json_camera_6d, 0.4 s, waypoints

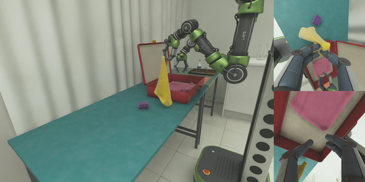R 383 -176 1248, 5 94 33, 100 -4 -4, 32, tips 0 -25 146, 12 24 147, -12 24 146. L 199 -215 959, -25 82 52, -54 -56 62, 0, tips 0 10 145, 12 -6 146, -12 -4 145. Base. Camera 473, -4 -94 -33
{"right": {"position": [0.383, -0.176, 1.248], "rotation": [0.022, -0.326, 0.945, 0.999, -0.036, -0.035], "gripper": 0.032, "thumb": [0.000, -0.025, 0.146], "index": [0.012, 0.024, 0.147], "middle": [-0.012, 0.024, 0.146]}, "left": {"position": [0.199, -0.215, 0.959], "rotation": [-0.799, 0.125, -0.588, -0.545, -0.565, 0.620], "gripper": 0.000, "thumb": [0.000, 0.010, 0.145], "index": [0.012, -0.006, 0.146], "middle": [-0.012, -0.004, 0.145]}, "base": [0.000, 0.000, 0.000]}

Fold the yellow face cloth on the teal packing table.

{"right": {"position": [0.383, -0.176, 1.248], "rotation": [0.022, -0.327, 0.945, 0.999, -0.036, -0.035], "gripper": 0.032, "thumb": [0.000, -0.025, 0.145], "index": [0.012, 0.024, 0.147], "middle": [-0.012, 0.023, 0.146]}, "left": {"position": [0.199, -0.215, 0.959], "rotation": [-0.799, 0.125, -0.588, -0.544, -0.566, 0.620], "gripper": 0.000, "thumb": [0.000, -0.021, 0.125], "index": [0.012, 0.019, 0.131], "middle": [-0.012, 0.019, 0.132]}, "base": [0.000, 0.000, 0.000]}
